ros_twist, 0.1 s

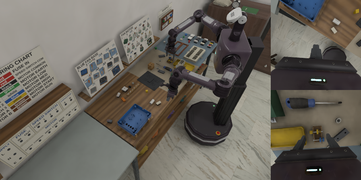R 498 -334 81, 0 1 -100, 87 -50 -1, 73. L 512 374 237, 20 7 -98, -7 -99 -8, 0. Base. Camera 562 1321 1440, 14 -64 -76, -99 -14 -6

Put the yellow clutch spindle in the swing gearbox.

right_twist: {linear: {x: 0.005, y: -0.002, z: -0.039}, angular: {x: 0.00, y: 0.00, z: 0.00}}
right_gripper: {position: 0.073}
left_twist: {linear: {x: 0.000, y: 0.000, z: 0.000}, angular: {x: 0.00, y: 0.00, z: 0.00}}
left_gripper: {position: 0.000}
cmd_vel: {linear: {x: 0.000, y: 0.000}, angular: {z: 0.00}}
